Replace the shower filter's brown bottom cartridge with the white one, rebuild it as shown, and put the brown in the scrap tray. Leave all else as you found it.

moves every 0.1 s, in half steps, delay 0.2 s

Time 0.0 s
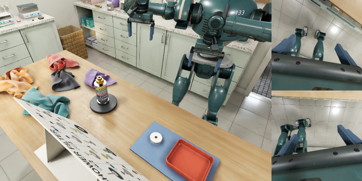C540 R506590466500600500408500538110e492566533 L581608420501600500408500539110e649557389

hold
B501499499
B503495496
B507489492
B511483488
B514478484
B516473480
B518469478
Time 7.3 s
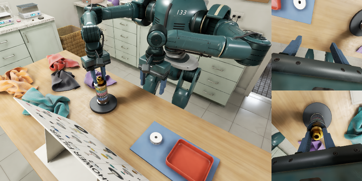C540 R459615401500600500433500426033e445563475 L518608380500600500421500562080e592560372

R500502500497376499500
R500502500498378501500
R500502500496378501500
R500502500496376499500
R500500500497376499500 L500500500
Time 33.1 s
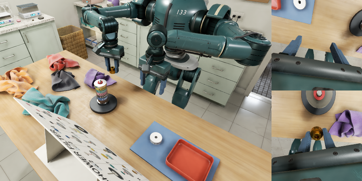C540 R474614421499600499409500541033e439567486 L518608380500600500421500562080e592560372

R519608523
R510608509
R503596503
R500574500
R500550500
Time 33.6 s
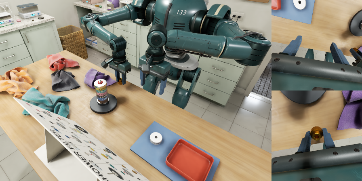C540 R480642429500600501421500561033e438581491 L518608380500600500421500562080e592560372

R500532500
R500522500
R500512500
R500504500500502500528
R500500500
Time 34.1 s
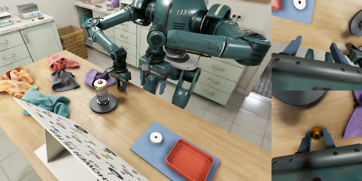C540 R480651429500600500421500561033e439586491 L518609380500600500421500562080e592560372

hold
hold
hold
hold
hold
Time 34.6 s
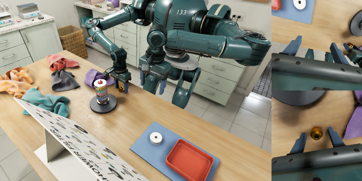C540 R480651429500600500421500562061e439586491 L518609380500600500421500562080e592560372

hold
R500498500 L498500501
R500488500 L491500503498502501500
R498472501498500501512 L478500510497504503500
R492450501496498501500 L456502520495508508500
R482434502493498505500 L436502528490512512500
R451434507483496511500 L413502536486516514500
R421442512471492519500 L399502543485518516500
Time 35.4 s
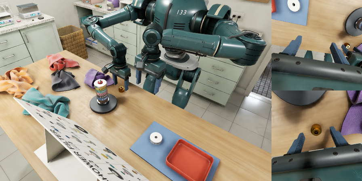C540 R479642429498600498421500561073e437581492 L510609384495600496425499566080e586560373

R395448515460490525500 L390502549483518519500
R384448515455490529500 L390502549482520520500
R380448516453490530500 L392502548482520520500
R381446518453488530500 L396500547483520519500
R393452516459490528500 L408500540485516518500
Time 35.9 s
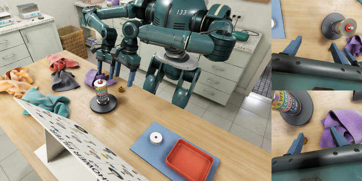C540 R452627433479590463416502554073e431574521 L482609396477596483438499578080e565560380

R409458514465492526500 L422500533488514515500
R438470510475494518500 L446500522491510510500
R462480506484496510500 L467500514494506507500
R482492502 L485500505
R494498500
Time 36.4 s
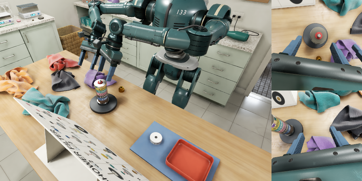C540 R432617436468572438412500547073e435572543 L464609404465591477447501585080e553560387

hold
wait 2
R500500500498500501500
R502500499 L502500499
hold
hold
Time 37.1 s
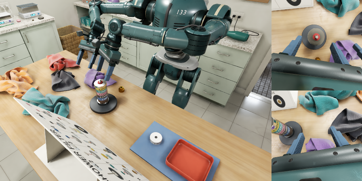C540 R431617436467571437412500547073e435572544 L463609404464591477447500585080e552560388

hold
L497512497
L493528494
L488550490
L483562487500500500492
L481564488
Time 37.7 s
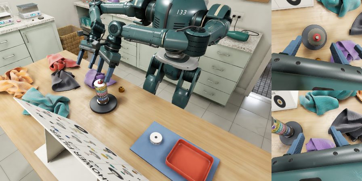C540 R432617436467571437412500547073e435572544 L463613403465591477447500585080e552563388

L481552488
L486538490
L491524493501500502478
L495510498
hold
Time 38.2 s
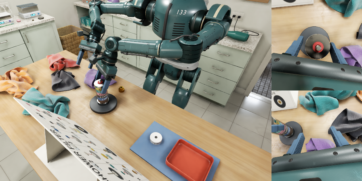C540 R431617436467571437412500547073e435572544 L458627400465591478447500585068e549569390

L500502500
L500500500
L500490500
L500474500500500500490
L500446500
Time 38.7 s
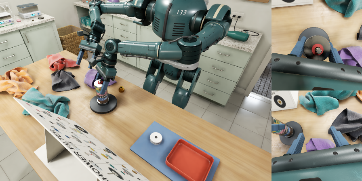C540 R432617436467570437412500547073e435572544 L458628400464591478447500585058e549570390

L500420500
L501406502
L501404502
L501406502
L500414500
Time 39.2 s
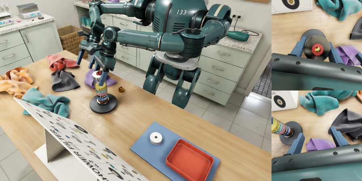C540 R431617436467571437412500547073e435572544 L458610400464591478447500585057e549559390

L500436500
L500460500
L500482500
L500494500
hold
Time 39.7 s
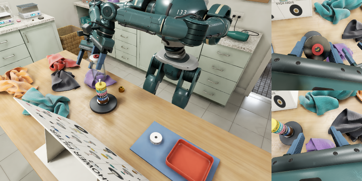C540 R431617436467571437412500547073e435572544 L458593400464591478447500585057e549552391

hold
L508500493500498500500
L518500480500496500500
L534500460500492500500
L550500444500488500500
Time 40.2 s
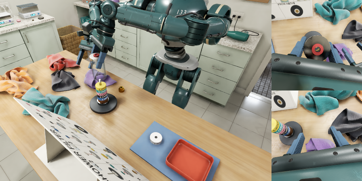C540 R431617436467571437412500547073e435572544 L460593398464591477446500584057e551552390

L565500427500484500500
L576502417500480500500
L576508417502480499500
L570520423501482497500
L556538437499486498500
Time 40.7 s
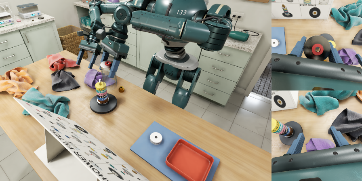C540 R432617436467571437412500547073e435572544 L476594380468591472434500575057e567553380

L544554450500488500500
L530574466500492500500
L520588478500494500500
L509598488
L501598497
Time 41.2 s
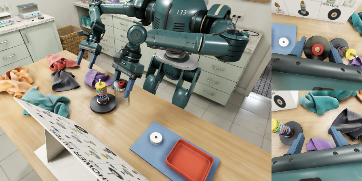C540 R432617436467571437412500547073e435572544 L487610368471591469427500568057e577561375

L500592500
L498580501
L500558500
L500538500
L500524500
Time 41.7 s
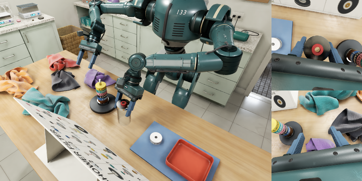C540 R431617436467571437412500547073e435572544 L487632368471591470427500568057e577571375

L501520502
hold
L500504500500500500523
hold
hold
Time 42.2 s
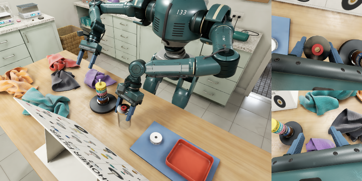C540 R432617436467571437412500547073e435572544 L487636368471591469427500568058e577573375

hold
R502502499
R510504492
R525506482 L500498500
R546510464e486506445 L503492501
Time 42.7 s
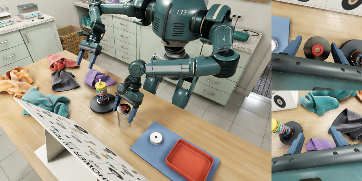C540 R432618435467570437412500547073e435573543 L487636368471591470427500568080e577574375

R568516447 L507480506
R586520432 L511462513
R596522425502500499500 L515448518
R591520428 L520442520
R580518439 L520444518
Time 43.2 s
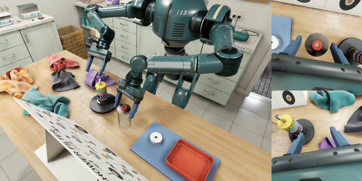C540 R451622421467571437412500547073e432578521 L489629370471591469427500568080e579570374

R557514458 L514456516
R535508474 L508474510
R517502488 L504488505
L501496502
hold
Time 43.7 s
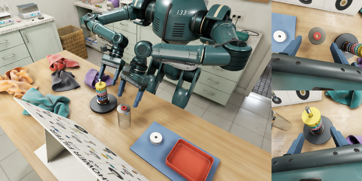C540 R464625411467571438412500547073e434582503 L493619373471591469427500568080e582565374

hold
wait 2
R497508492
R491518482
R486534469
R483542459500500500491
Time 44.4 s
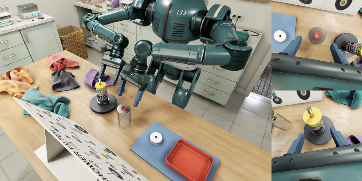C540 R464626410467571438412500547073e434583502 L493619373471591469427500568080e582565374

R482544462
R484536468
R487526477
R492516484500500500479
R495508493
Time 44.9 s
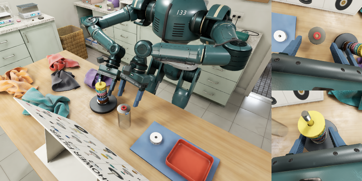C540 R459636401467571438412500547064e437587497 L493619373471591469427500568080e582565374

hold
hold
R500500500
R500490500
R500476500500500500490
R500450500
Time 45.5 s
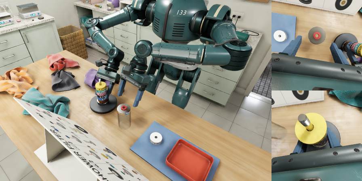C540 R459637399467571438412500547049e437587496 L493619373471591469427500568080e582565374

R500430500
R500418500
R500416500
R502418499
R500424500
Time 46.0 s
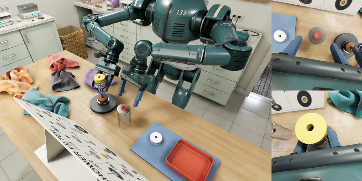C540 R458621399467571438412500547049e435579496 L493619373471591469427500568080e582565374

R500442500
R500464500
R500484500
hold
hold
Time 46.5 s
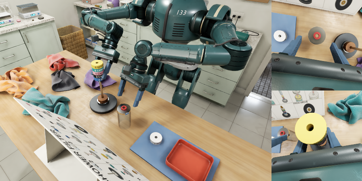C540 R458607399467571438412500547049e435572496 L493619373471591469427500568080e582565374

hold
R494498507 L495500508
R485498518498498501500 L487500522
R469498539497494499500 L473500542
R452500556500494500500 L462502561498500501500
R439500573500492500500 L452506577495506504500
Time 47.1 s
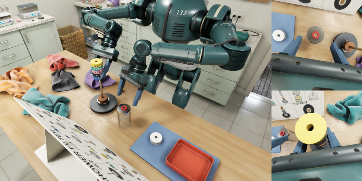C540 R457606402467571437411500546049e433572502 L491619376471591470427500568080e578565374

R434500582500490500500e491488620 L445514584491512510492
R437498578500492500500 L442526585485518518500
R449498563500494500500 L443534578481524524500
R463500543500496500500 L451538563478530527500
R478500527500496500500 L460534549480528527500
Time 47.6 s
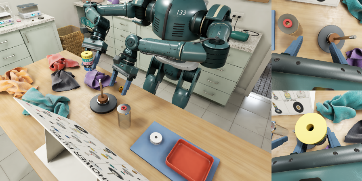C540 R442606419472571435408500540049e431571525 L479622394463586466432500573072e566567379

R490500512 L474526535486522520500
L485516523490514512500
L493508509
L497502503499502503500
R500498500
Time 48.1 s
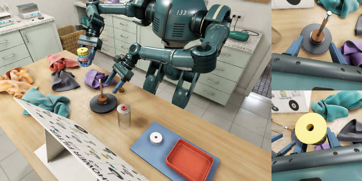C540 R437606426474571434407500537049e432570535 L470630406440572464449500586072e561574382

hold
hold
hold
L494508496
L486518490
L473532484
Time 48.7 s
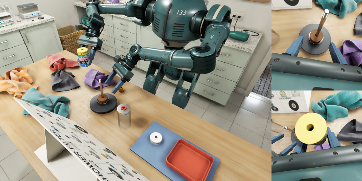C540 R437606426474571434407500537049e432570535 L469630407439571464450500587072e561575382

L463540481500500500491
L463542481
L470534481
L480524486
L486516490500500500480
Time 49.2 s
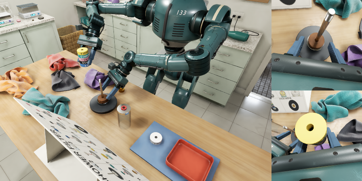C540 R437606426474571434407500537049e432570535 L461639403439571464450500586063e557580385

hold
L498504501
hold
L500500500
L500488500
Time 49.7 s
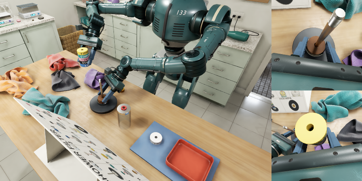C540 R437606426474571434407500537049e432570535 L459642401439571464450500586049e555581386

L500470500500500500490
L500440500
L500416500
L501398502
L501392502
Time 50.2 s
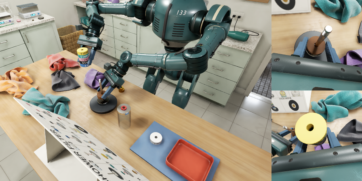C540 R437606426474571434407500537049e432570535 L459634401439571464450500586049e556577385

L502390499
L504402499
L516426492
L531456480501496502500
L556486460500492500500
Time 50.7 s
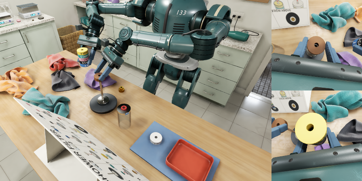C540 R437606426474571434407500537049e432570535 L460605400439571464450500586049e559560383

L576508445500488500500
L594520432500486500500
L604524428500484500500
L609524424500484500500
L609524424500484500500
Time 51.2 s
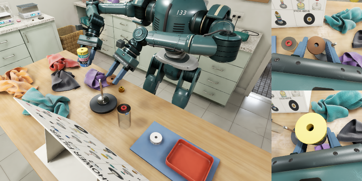C540 R437606426474571434407500537049e432570535 L481607386443571458441500581049e579560375

L609524424499482498500
L607524425499482498500
L607522427500484500500
L609524426500484500500
L609528426500484500500
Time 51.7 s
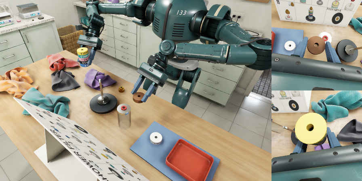C540 R437606426474571434407500537049e432570535 L509613366450571450430500571048e608564372

L604536428500486500500
L599546432500490500500
L593554434499492498500
L579556443499494498500
L566556454500496500500
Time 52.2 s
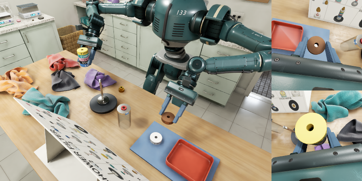C540 R437606426474571434407500537049e432570535 L536623348455571445422500563048e634569380

L547544470
L529528481
L512512491
hold
L500500500
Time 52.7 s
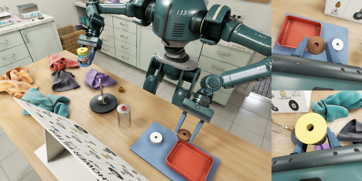C540 R437606426474571434407500537049e432570535 L547633341456571444421500562048e641571384

hold
L499500498
L501500491
L504504477
L508508457
L510514439e488492491
L511516432e483492489
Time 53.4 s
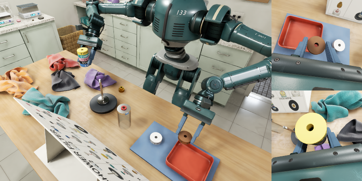C540 R437606426474571434407500537049e432570535 L547634337456571444421500562048e641572384

L510520439e484502491
L509534461e484508491
L504544482e485516493
L502540493e487516494
L500534500
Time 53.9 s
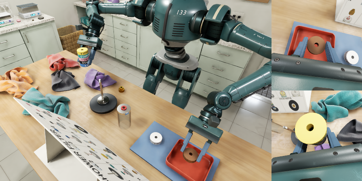C540 R437606426474571434407500537049e432570535 L549640323456571445421500562048e636572382

L500524500
L500518500
L500510500
L500504500500500500518
hold
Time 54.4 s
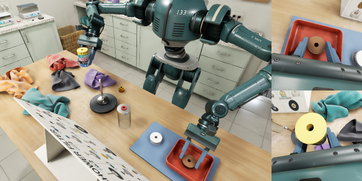C540 R437606426474571434407500537049e432570535 L549648323456571444421500562048e635575381

hold
hold
L501498502
L505492507
L511482513
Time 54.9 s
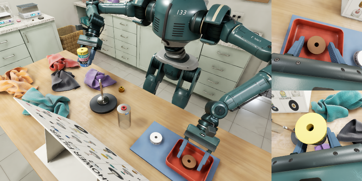C540 R437606426474571434407500537049e432570535 L549648323456571444421500562066e635575381

L520466525
L524456538500500500506
L515456548
L498462554
L469478560
